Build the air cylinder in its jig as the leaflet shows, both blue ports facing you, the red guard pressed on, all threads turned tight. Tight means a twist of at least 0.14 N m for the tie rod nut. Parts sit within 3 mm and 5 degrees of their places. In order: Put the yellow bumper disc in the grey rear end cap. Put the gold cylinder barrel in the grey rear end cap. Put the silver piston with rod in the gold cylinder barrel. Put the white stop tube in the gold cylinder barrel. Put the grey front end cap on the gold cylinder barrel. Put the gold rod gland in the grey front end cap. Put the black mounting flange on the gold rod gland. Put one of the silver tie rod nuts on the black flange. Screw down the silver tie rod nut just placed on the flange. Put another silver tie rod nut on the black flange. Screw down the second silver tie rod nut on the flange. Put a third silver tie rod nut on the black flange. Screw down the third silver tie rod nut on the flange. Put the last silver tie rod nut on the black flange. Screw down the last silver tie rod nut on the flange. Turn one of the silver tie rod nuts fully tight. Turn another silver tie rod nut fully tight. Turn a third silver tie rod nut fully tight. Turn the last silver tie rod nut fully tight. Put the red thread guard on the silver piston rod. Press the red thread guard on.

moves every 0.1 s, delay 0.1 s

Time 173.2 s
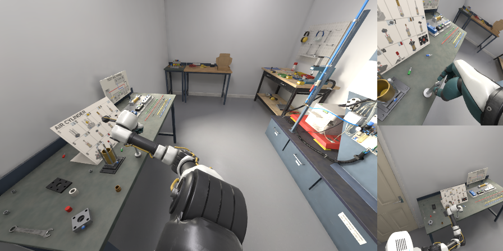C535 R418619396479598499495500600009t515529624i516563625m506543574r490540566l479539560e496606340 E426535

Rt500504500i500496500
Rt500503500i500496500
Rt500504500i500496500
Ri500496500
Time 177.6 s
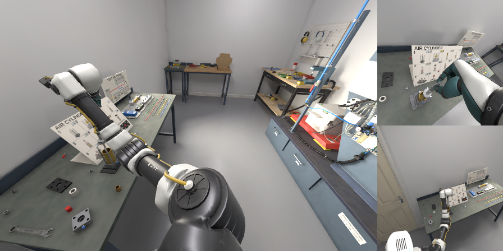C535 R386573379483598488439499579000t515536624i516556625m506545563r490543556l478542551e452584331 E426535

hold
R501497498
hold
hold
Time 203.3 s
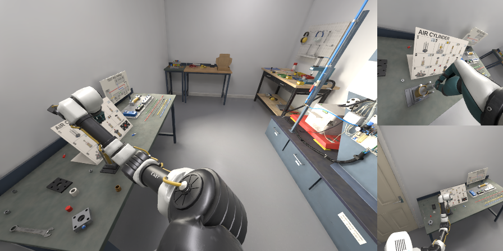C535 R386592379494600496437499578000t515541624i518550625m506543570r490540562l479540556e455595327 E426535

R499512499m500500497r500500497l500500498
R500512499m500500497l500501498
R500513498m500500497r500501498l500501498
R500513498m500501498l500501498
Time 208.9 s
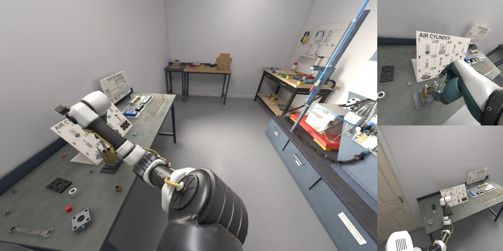C535 R386595376481598489438498579027t515517624i515576626m506543574r490540566l478539560e463600330 E426535

hold
B502504497
B506511493
B511518488
B515524484
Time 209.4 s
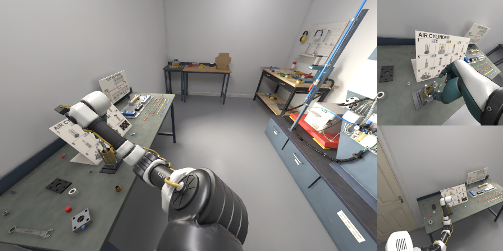C535 R386595376481598488439498579026t515518624i515576626m506543574r490540566l478539560e461600329 E426535

B518531480
B521536476
B525542472
B528546469
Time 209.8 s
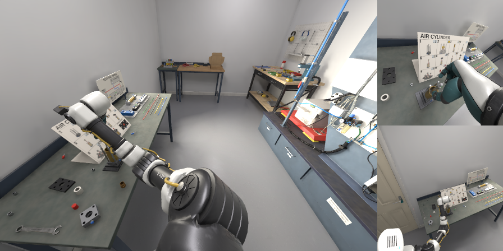C535 R386594375481598489438497579026t515518624i515576626m506543574r490540566l478539560e461600328 E426535

B531551466
B533553464
B535556463
B537559461
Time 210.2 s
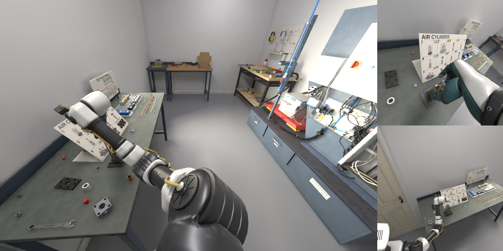C535 R386594376481598489438497579026t515518624i515576626m506543574r490540566l478539560e461600328 E426535

B537560460
B537560459
B537560459
B536557461
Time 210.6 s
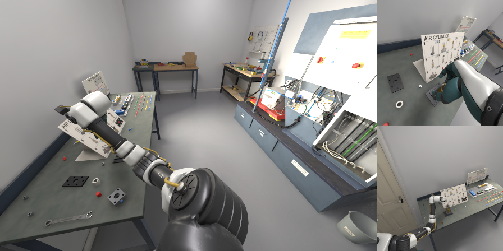C535 R386594376481598489438498579026t515518624i515576626m506543574r490540566l478539560e462600330 E426535

B534555463
B532553465
B531550467
B528546469
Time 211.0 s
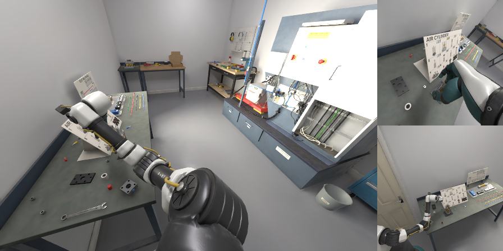C535 R387595376481598488438498579026t515518624i515576626m506543574r490540566l478539560e462600329 E426535

B524540473
B522536476
B518529480
B514523484
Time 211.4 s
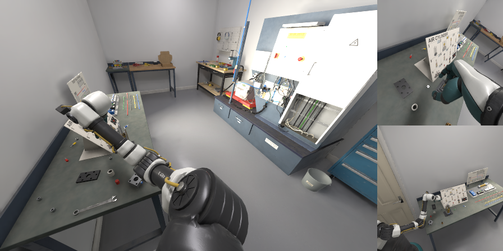C535 R387594377481598489438497579026t515518624i515576626m506543574r490540566l478539560e463600331 E426535

B509516489
B505510493
hold
hold
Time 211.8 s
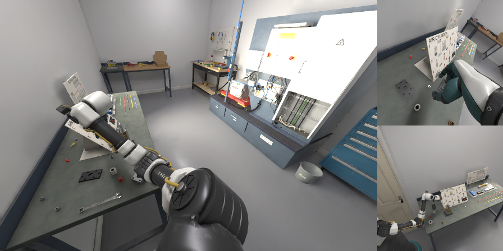C535 R387595377482598489438498579026t515518624i515576626m506543574r490540566l478539560e464600331 E426535

hold
hold
hold
hold
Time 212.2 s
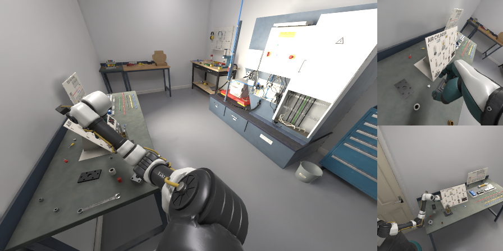C535 R386595376481598488438498579026t515518624i515576626m506543574r490540566l478539560e462600330 E426535

hold
hold
hold
hold
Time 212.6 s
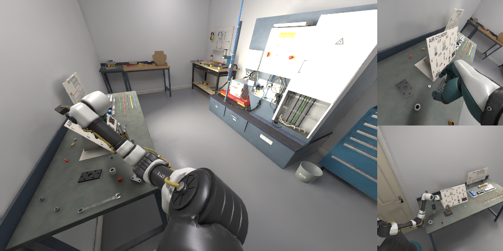C535 R386595376482598489438498579026t515518624i515576626m506543574r490540566l478539560e463600330 E426535

hold
R502504497499501502500
R505513496497502504500
R510528494494504508500
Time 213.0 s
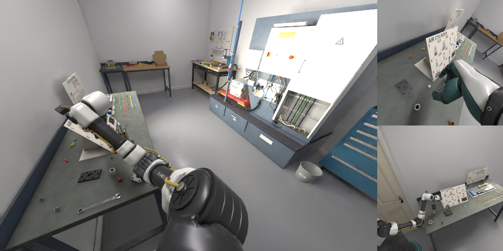C535 R387596376480597488439497579026t515518624i515576626m506543574r490540566l478539560e466602331 E426535

R514539493491506511500
R516549491490508513500
R516552490490508515500
R517555489489508516500
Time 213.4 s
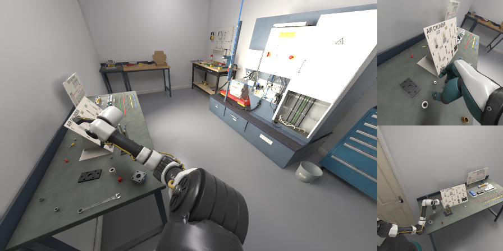C535 R391613373464591480447498585026t515518624i515576626m506543574r490540566l479539560e489612333 E426535

R517554489490508516500
R516553489490508516500
R514548490492507515500
R511536492494506512500
